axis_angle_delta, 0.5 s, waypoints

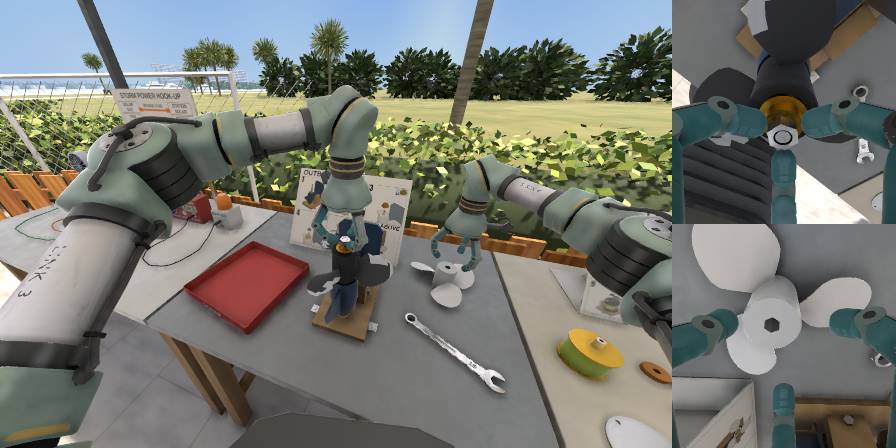R 639 -275 126, 0 0 -100, -75 66 0, 70, tips 0 -43 145, 37 22 145, -38 22 145. L 503 27 253, 0 0 -100, 89 -46 0, 27, tips 0 22 133, 19 -11 132, -19 -11 133. Base. Camera 117 8 534, 85 9 -52, 10 -100 0

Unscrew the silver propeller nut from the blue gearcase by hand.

right position: 0.0 0.0 0.0; gripper: 7.0; thumb: 0.0 0.0 0.0; index: -0.1 0.0 0.1; middle: 0.0 0.0 0.0
left position: 0.0 0.0 0.0; rotation: 0.00 0.00 -1.00 72.9; gripper: 2.8; thumb: 0.0 0.0 0.0; index: 0.0 0.0 0.0; middle: 0.1 0.1 0.0
base: 0.0 0.0 0.0
